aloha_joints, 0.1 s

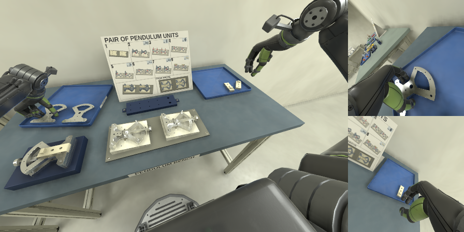R joints 126 86 -93 103 81 -89 30, 423 -477 183, 1 0 -100, 97 -25 1, 15, tips 15 32 124, 24 62 125, 6 62 126, -10 40 66, -21 39 59. L joints 89 37 -85 58 49 -95 91, 635 402 19, 1 1 -100, -31 -95 -2, 54, tips 15 -13 124, 24 -81 126, 6 -81 125, -10 -40 66, -21 -39 60. Torso joints 290. Base. Camera 97 -27 408, 64 -22 -74, -33 -94 0
[1.559, 0.643, -1.486, 1.017, 0.859, -1.650, 1.580, 0.56, 0.015, -0.013, 0.124, 0.024, -0.081, 0.126, 0.006, -0.081, 0.125, -0.010, -0.040, 0.066, -0.021, -0.039, 0.060, 2.196, 1.497, -1.618, 1.806, 1.409, -1.558, 0.521, 0.16, 0.015, 0.032, 0.124, 0.024, 0.062, 0.125, 0.006, 0.062, 0.126, -0.010, 0.040, 0.066, -0.021, 0.039, 0.059, 0.290, 0.000, 0.000, 0.000]

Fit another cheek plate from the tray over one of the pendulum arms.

[1.558, 0.641, -1.486, 1.016, 0.859, -1.649, 1.580, 0.53, 0.015, -0.015, 0.124, 0.024, -0.079, 0.126, 0.006, -0.079, 0.125, -0.010, -0.040, 0.066, -0.021, -0.039, 0.059, 2.196, 1.497, -1.618, 1.805, 1.409, -1.558, 0.521, 0.16, 0.015, 0.032, 0.124, 0.023, 0.062, 0.126, 0.006, 0.062, 0.126, -0.010, 0.040, 0.065, -0.021, 0.039, 0.059, 0.290, 0.000, 0.000, 0.000]
